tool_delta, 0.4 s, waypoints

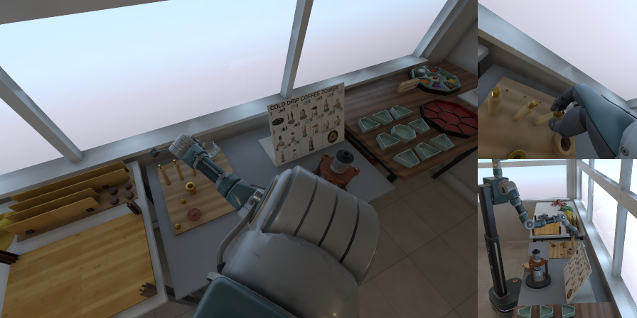R -209 710 536, 1 100 0, -18 0 98, 15, tips 15 31 125, 24 60 126, 6 61 125, -10 41 66, -21 39 59. Base. Head -61 53. Camera 843, 0 80 60, 100 0 0

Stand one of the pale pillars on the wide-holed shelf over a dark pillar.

R500500500500500500485t502516495i499492498m500497498r500500498l500500498 B500500500 E501500
